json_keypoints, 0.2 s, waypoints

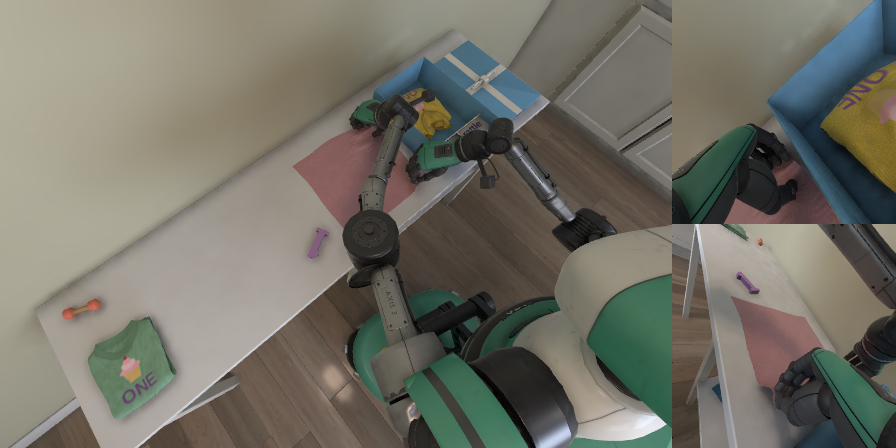R 493 -80 33, 4 8 -100, 51 86 9, 0, tips 16 45 121, 21 57 124, 4 56 124, -12 54 122, -28 56 109. L 704 -45 14, 2 -1 -100, -99 -12 -2, 27, tips 15 -29 123, 21 -69 124, 4 -71 124, -13 -71 122, -27 -72 109. Base. Camera 236 293 759, 30 -15 -94, -42 -91 1
{"right": {"points": [487.7, -90.1, 153.0, 487.5, -89.1, 32.6, 497.7, -71.9, 34.3], "thumb": [15.8, 44.7, 121.5], "index": [21.2, 57.1, 124.1], "middle": [4.3, 56.0, 124.0], "ring": [-12.1, 54.3, 121.8], "little": [-27.9, 56.3, 109.2]}, "left": {"points": [701.0, -43.8, 133.7, 680.5, -47.8, 13.3, 726.7, -42.4, 14.2], "thumb": [15.3, -28.6, 122.7], "index": [20.6, -68.9, 124.5], "middle": [4.1, -71.5, 124.3], "ring": [-12.7, -70.7, 121.5], "little": [-27.4, -72.5, 109.4]}, "base": [0.0, 0.0, 0.000]}

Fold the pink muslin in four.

{"right": {"points": [488.1, -88.4, 152.9, 488.1, -88.5, 32.4, 498.3, -71.3, 34.1], "thumb": [15.9, 48.1, 120.3], "index": [20.6, 52.0, 123.4], "middle": [4.3, 55.3, 124.0], "ring": [-12.1, 54.2, 121.8], "little": [-27.9, 55.5, 109.2]}, "left": {"points": [700.3, -43.1, 127.7, 682.0, -46.6, 7.5, 721.5, -41.9, 7.9], "thumb": [16.1, -35.7, 122.1], "index": [20.6, -65.4, 124.8], "middle": [4.1, -69.3, 124.6], "ring": [-12.7, -67.4, 121.5], "little": [-27.3, -68.8, 108.9]}, "base": [-0.2, 0.4, 0.000]}
